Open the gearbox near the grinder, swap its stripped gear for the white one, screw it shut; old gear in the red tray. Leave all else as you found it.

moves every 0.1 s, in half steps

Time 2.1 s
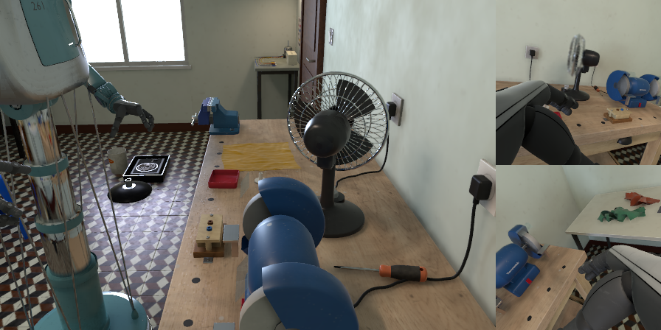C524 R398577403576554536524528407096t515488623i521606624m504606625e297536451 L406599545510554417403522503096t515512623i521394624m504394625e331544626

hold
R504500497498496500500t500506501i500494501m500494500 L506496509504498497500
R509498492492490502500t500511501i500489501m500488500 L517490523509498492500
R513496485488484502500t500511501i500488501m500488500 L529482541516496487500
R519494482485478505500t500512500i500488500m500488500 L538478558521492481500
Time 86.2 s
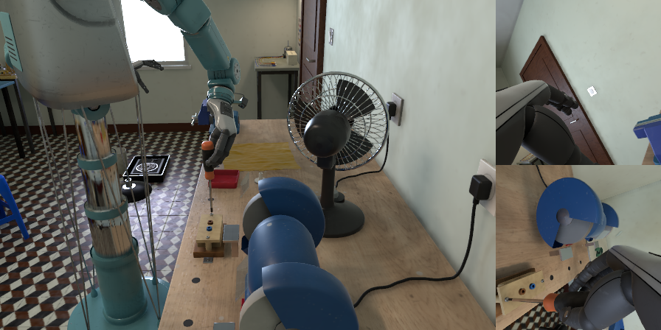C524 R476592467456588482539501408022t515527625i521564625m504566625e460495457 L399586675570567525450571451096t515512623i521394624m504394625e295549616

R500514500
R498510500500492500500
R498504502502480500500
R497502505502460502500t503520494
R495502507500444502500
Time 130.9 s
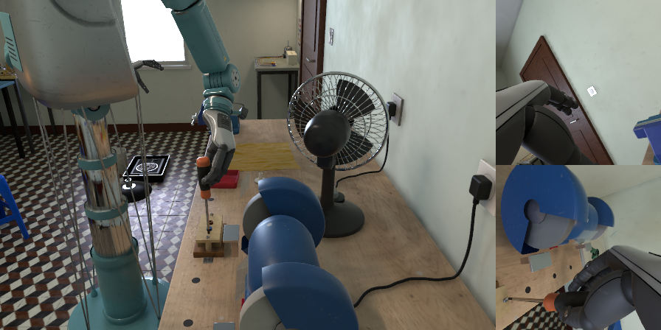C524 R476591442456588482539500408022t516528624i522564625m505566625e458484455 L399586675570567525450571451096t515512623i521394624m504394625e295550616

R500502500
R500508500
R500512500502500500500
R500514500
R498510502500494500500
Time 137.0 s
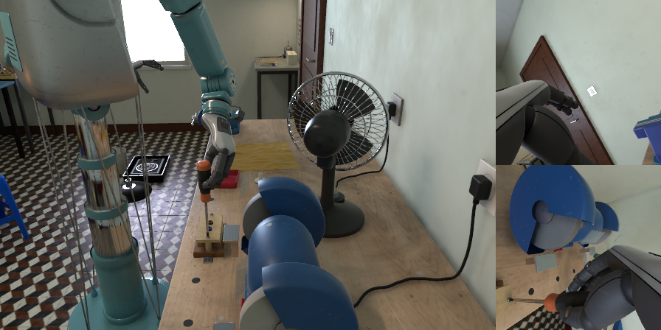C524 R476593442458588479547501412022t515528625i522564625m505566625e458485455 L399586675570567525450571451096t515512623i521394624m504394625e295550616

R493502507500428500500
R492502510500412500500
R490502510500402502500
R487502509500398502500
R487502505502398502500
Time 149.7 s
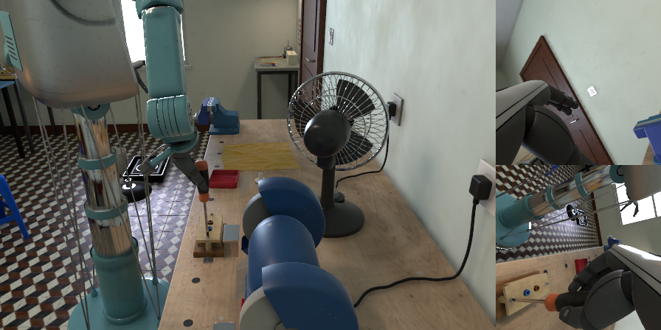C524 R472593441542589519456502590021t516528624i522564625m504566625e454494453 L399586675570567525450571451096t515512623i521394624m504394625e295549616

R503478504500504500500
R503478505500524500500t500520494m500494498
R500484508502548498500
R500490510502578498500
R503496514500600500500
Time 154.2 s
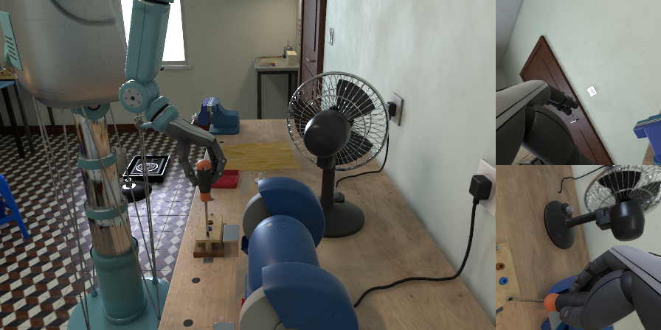C524 R474593443516588456593501536022t516528624i520564626m505566626e457480455 L399586675570567525450571451096t515512623i521394624m504394625e295549616

R495504497500474502500
R493504495500444502500
R491504494500422500500
R488504492500410500500
R490504490500404502500
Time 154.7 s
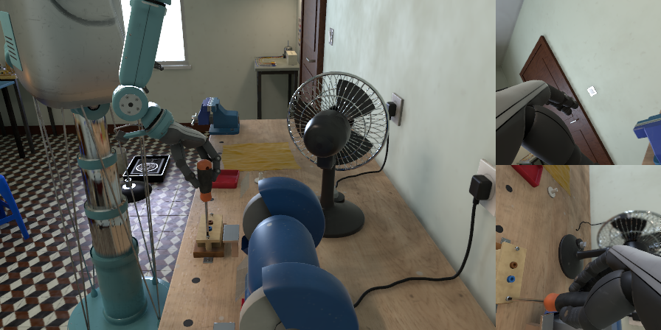C524 R473593443536588470563501578022t516528624i520564626m505566626e457483454 L399586675570567525450571451096t515512623i521394624m504394625e295549616

R491504487501410504500
R492504491500444502500
R497504496500478502500
hold
R500504500498500500500
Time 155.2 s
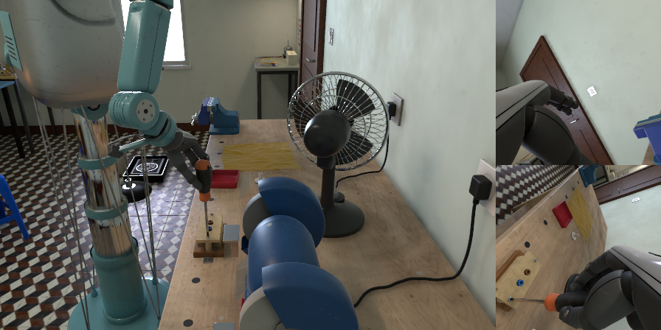C524 R472593442545589489524501597021t516528624i520564626m505566626e456486454 L399586675570567525450571451096t515512623i521394624m504394625e295549616

Rt500520494i500488496m500493497
hold
R502504498500496500500
R501504496500474500500
R500504492500448502500
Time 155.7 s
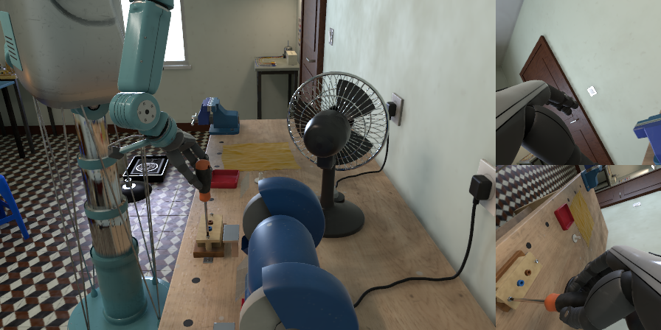C524 R472593442546588492516501599021t515528624i521564625m504566625e456487454 L399586675570567525450571451096t515512623i521394624m504394625e295549616

R500504490500430502500
R500504488498422500500
R502504489498420500500
R504504489500426500500
R504504491500454500500
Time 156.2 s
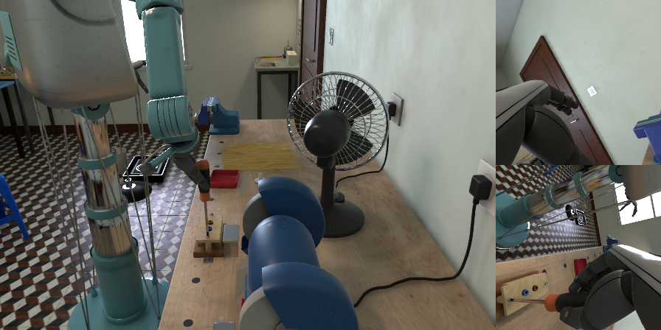C524 R472593441542589520456501590021t515528624i521563625m504566625e454496453 L399586675570567525450571451096t515512623i521394624m504394625e295549616

hold
hold
R500504500498500500500
hold
hold
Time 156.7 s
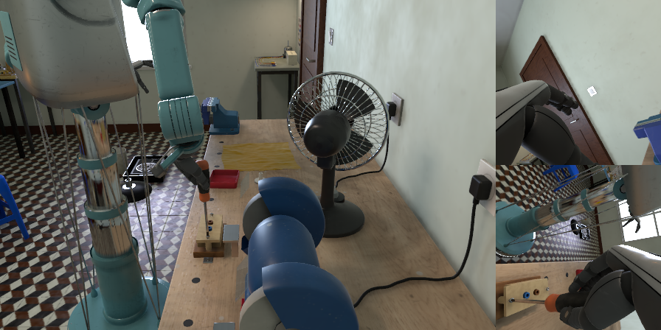C524 R472593440538589525444501583021t515528624i521563625m504566625e454497453 L399586675570567525450571451096t515512623i521394624m504394625e295549616

R502490502
R502478502500504500500
R501476504500522498500
R497484507500546498500
R498492509500572500500
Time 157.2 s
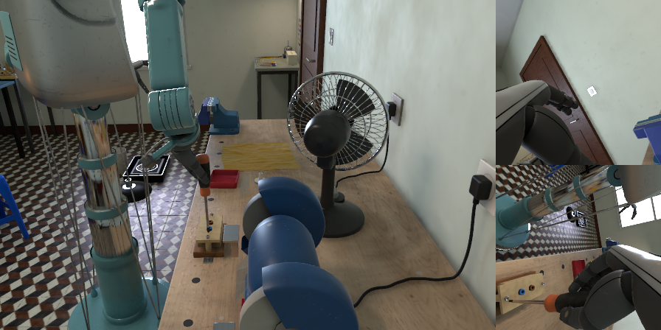C524 R472589441543589518459501591022t515528624i521563625m504566625e456490453 L399586675570567525450571451096t515512623i521394624m504394625e295549616

R498496511500592500500
R500498512500600500500
R503498514500602500500
R505498513500602498500
R508500511500602498500
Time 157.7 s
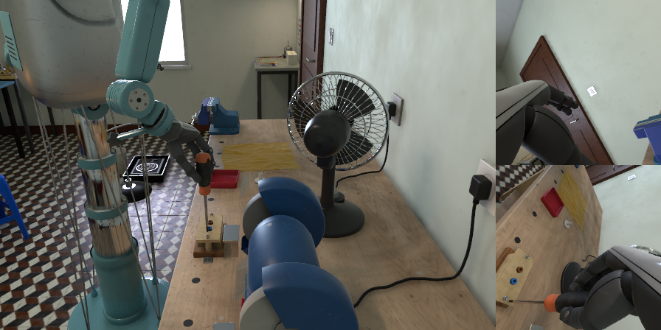C524 R473589443542589481538502592022t515528624i521563625m504566625e457480455 L399586675570567525450571451096t515512623i521394624m504394625e295549616

R510500508500602498500
R511498506500600500500
R513498503500600500500
R513498502500602498500
R512500500500602498500
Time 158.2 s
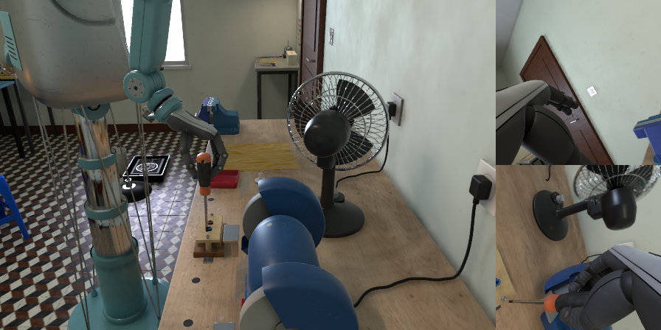C524 R474589443505588454599501513022t515528624i521563625m504566625e457475456 L399586675570567525450571451096t515512623i521394624m504394625e295549616

R513498495500602500500
R511498494500602500500
R511498492498602500500
R509500492498596500500
R507500493500586500500
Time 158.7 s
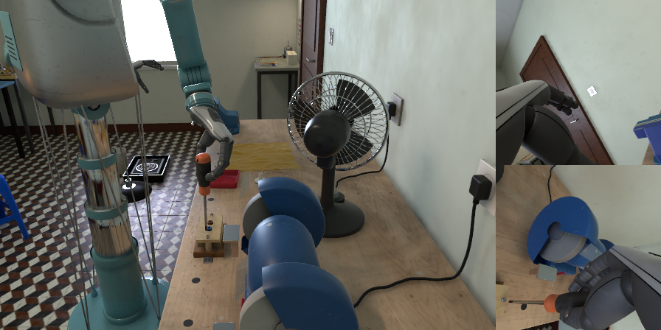C524 R476589443469589465576501435022t515528624i521563625m504566625e457478456 L399586675570567525450571451096t515512623i521394624m504394625e295549616

R503500493500568500500
R501500494498548500500
R499504496498526500500
R502506498
R500506500
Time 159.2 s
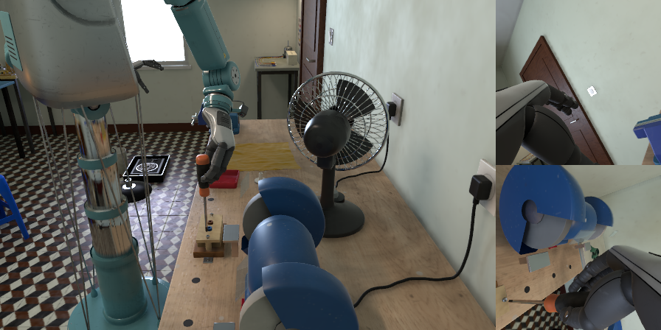C524 R476590442456588483538501407022t515528624i521563625m504566625e458483455 L399586675570567525450571451096t515512623i521394624m504394625e295549616

hold
hold
R500498500
hold
R502502500
R502508500502496500500
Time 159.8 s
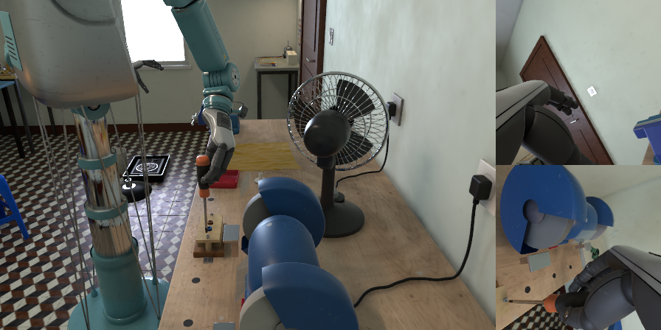C524 R476591442456588483538501408022t515528624i521563625m504566625e458483455 L399586675570567525450571451096t515512623i521394624m504394625e295549616

R498514502502480500500t502520494m500493497
R497514505500462500500
R497510507500458500500
R497502505500458500500
R495502505500446500500
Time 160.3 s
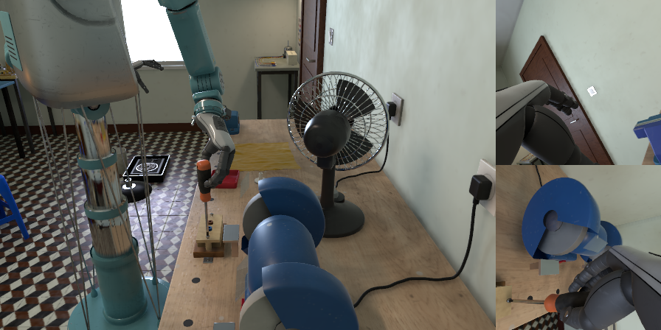C524 R476593443464589471564501423022t515528624i521563625m504566625e458483455 L399586675570567525450571451096t515512623i521394624m504394625e295549616

R493502506500432500500
R491502508502424500500
R489502506502428500500
R493502504500456502500
R498502500500484502500
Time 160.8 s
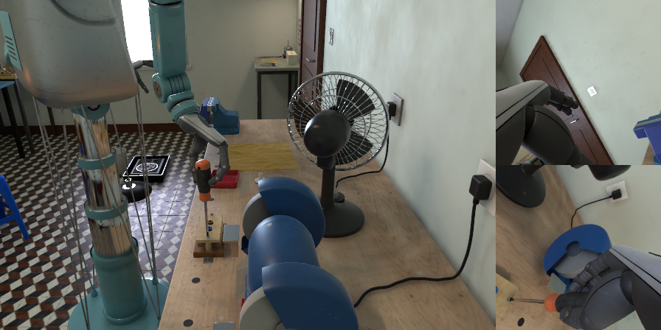C524 R475593443485589456595501470021t515528624i521563625m504566625e458479455 L399586675570567525450571451096t515512623i521394624m504394625e295549616

hold
hold
R496502499500482500500
R494502499500460500500
R492502500500440500500
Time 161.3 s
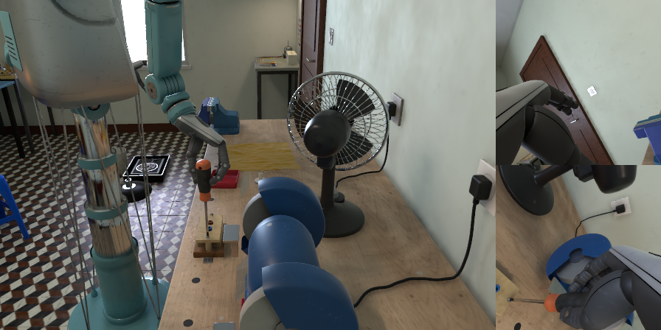C524 R475593444493589454599502487021t515528624i521563625m504566625e458479455 L399586675570567525450571451096t515512623i521394624m504394625e295549616

R492502500500428500500
R489500498500422500500
R489498496500422500500
R491490494500424500500
R493482495500432500500
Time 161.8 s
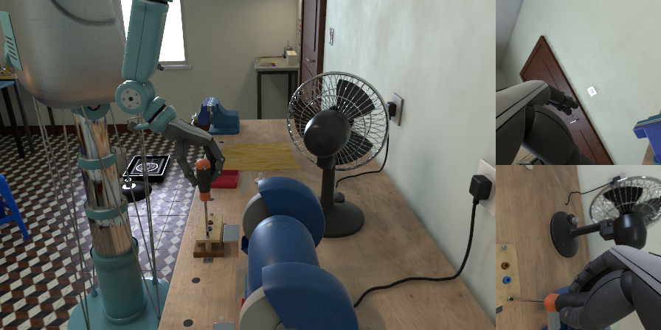C524 R473592443524589460584502554022t515528624i521563625m504566625e457480455 L399586675570567525450571451096t515512623i521394624m504394625e295549616

R495476497500450500500
R498478500500472500500
R498486500500488500500
hold
hold
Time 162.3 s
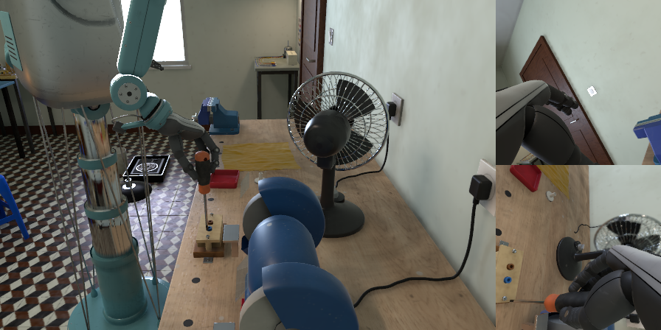C524 R473588443533589467568502573022t515528624i521563625m504566625e458477456 L399586675570567525450571451096t515512623i521394624m504394625e295549616

hold
R502482500
R500464502
R501456504500500502500
R502460510501498504500
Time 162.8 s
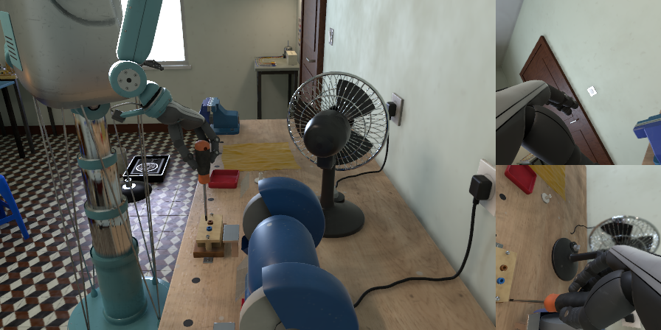C524 R473581444532589468568502573022t515528624i521563625m504566625e458472458 L399586675570567525450571451096t515512623i521394624m504394625e295549616

R507476535502498508500
R511494565502498512500
R516504587504498511500
R516508599506500509500
R517510605506502507500
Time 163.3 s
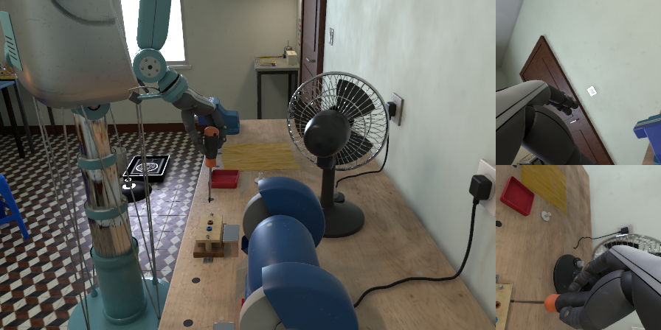C524 R476581464524592471567506574022t515528624i521563625m504566625e459464461 L399586675570567525450571451096t515512623i521394624m504394625e295549616

R517508605506502507500
R517506605506502507500
R517504605507504505500
R517500605507506505500
R517498605507506505500
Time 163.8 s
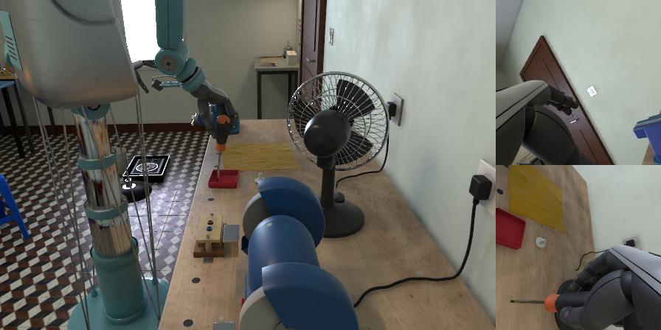C524 R481582493518595475570506572022t515528624i521563625m504566625e460467461 L399586675570567525450571451096t515512623i521394624m504394625e295549616

R519494602509506504500
R521490602509508504500e513536502
R521488602509510506500e512544500
R521486602511510506500e504562491
R525480601515512503500e492586481
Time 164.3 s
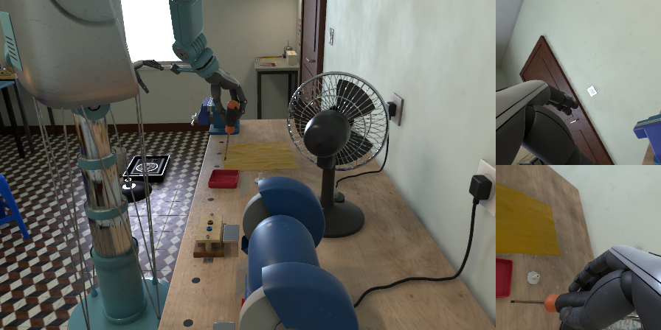C524 R486580520512598482575503566022t515528624i521563625m504566625e463479460 L399586675570567525450571451096t515512623i521394624m504394625e295549616

R526474599515516503500e479622476
R529470594517520503500e466650484
R532468587521522504500
R531472573525524503500
R532476555525526503500
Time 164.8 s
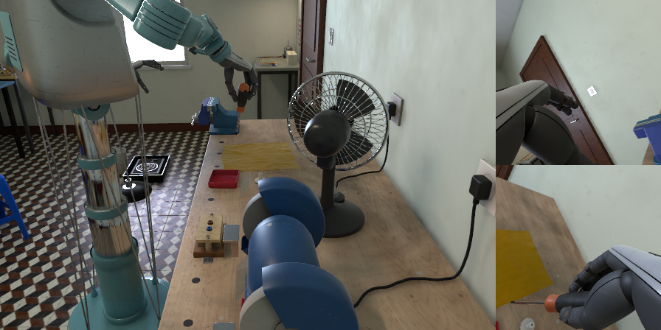C524 R494573542506600497586496551022t515528624i521563625m504566625e457513460 L399586675570567525450571451096t515512623i521394624m504394625e295549616

R531486530525528501500
R529494510525528501500
R527504494527528501500
R527514484526528499500
R525524474524528499500
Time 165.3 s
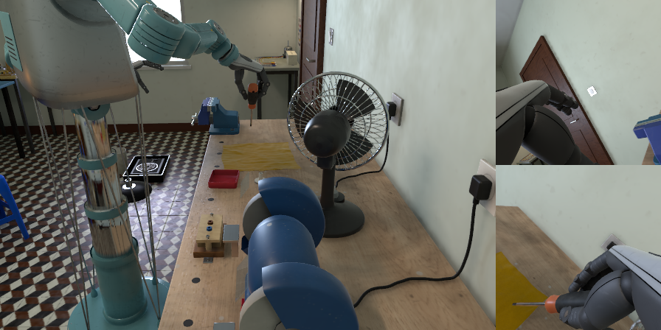C524 R502573545508598521597488523021t515528624i521563625m504566625e453520460 L399586675570567525450571451096t515512623i521394624m504394625e295549616

R525532471524528499500
R523538465526528499500
R523544461526528497500t500520494
R520550459526528497500
R520554457526528497500
